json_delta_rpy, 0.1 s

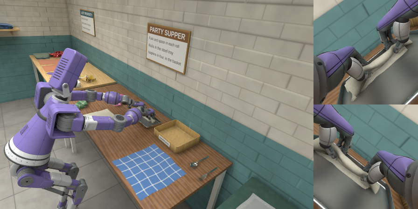R 794 -52 26, 36 11 -93, 91 19 38, 6, tips 16 35 125, 21 56 127, 3 56 126, -13 53 122. L 795 64 26, 36 -10 -93, -90 22 -38, 12, tips 15 -32 124, 21 -59 126, 4 -58 126, -13 -54 122. Base. Camera -117 -1212 937, 57 68 -46, 79 -61 7

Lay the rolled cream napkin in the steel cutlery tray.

{"right": {"position": {"x": -0.9, "y": 0.0, "z": 0.3}, "rotation": {"roll": 0.0, "pitch": 0.7, "yaw": 0.0}, "grip": 0.34, "thumb": {"thumb_x": -0.8, "thumb_y": -1.4, "thumb_z": -0.9}, "index": {"index_x": 0.2, "index_y": 2.7, "index_z": -0.7}, "middle": {"middle_x": 0.9, "middle_y": 0.2, "middle_z": -1.2}, "ring": {"ring_x": 1.7, "ring_y": -1.7, "ring_z": -0.2}}, "left": {"position": {"x": 0.1, "y": -0.7, "z": 1.0}, "rotation": {"roll": 0.0, "pitch": 0.8, "yaw": 0.3}, "grip": 0.36, "thumb": {"thumb_x": 0.1, "thumb_y": 1.7, "thumb_z": -0.6}, "index": {"index_x": -0.2, "index_y": -2.4, "index_z": -1.0}, "middle": {"middle_x": 0.1, "middle_y": -4.9, "middle_z": -0.3}, "ring": {"ring_x": 1.0, "ring_y": 1.9, "ring_z": -0.1}}}
